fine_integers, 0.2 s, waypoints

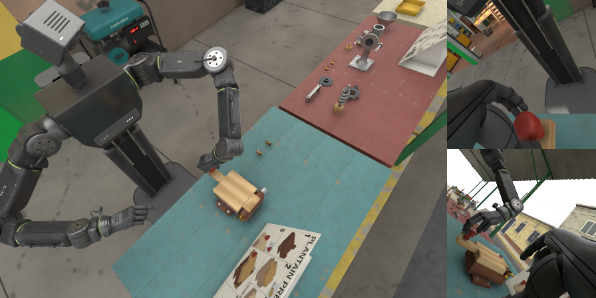R 430 -137 174, 31 59 -74, 35 65 67, 37, tips 13 5 105, 13 73 106, 5 37 62, -8 34 56, -18 33 50. L 445 150 116, 0 2 -100, 78 62 1, 41, tips 13 -12 104, 20 -66 105, 5 -66 106, -9 -35 49, -19 -34 45. Base. Camera 833 -83 923, -42 35 -84, 74 67 -9
43038,-13749,17445,6738,27011,10415,3735,1288,495,10451,1281,7314,10551,538,3666,6223,-844,3388,5569,-1820,3284,5010,44550,15015,11643,-13677,-28227,-256,4139,1310,-1214,10422,2049,-6591,10526,543,-6635,10562,-864,-3536,4912,-1865,-3427,4454,0,0,0

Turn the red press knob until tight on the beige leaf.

42985,-13614,17472,6742,27022,10382,3697,1279,584,10452,1277,7331,10550,537,3666,6232,-847,3399,5573,-1806,3289,5006,44538,15264,11683,-4154,-31125,-92,4301,1318,-1198,10426,2050,-6698,10526,542,-6689,10559,-864,-3436,5212,-1865,-3327,4654,10,14,0
